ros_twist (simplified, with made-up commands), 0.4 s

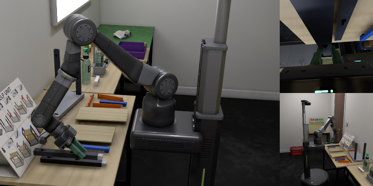R 352 218 861, -71 0 -71, 1 -100 -1, 26. Base. Camera 37 1530 1669, 7 -92 -37, -100 -8 3

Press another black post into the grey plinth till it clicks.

twist: {linear: {x: 0.116, y: -0.134, z: 0.085}, angular: {x: 0.59, y: -0.29, z: 0.31}}
gripper: {position: 0.000}
cmd_vel: {linear: {x: 0.000, y: 0.000}, angular: {z: 0.000}}
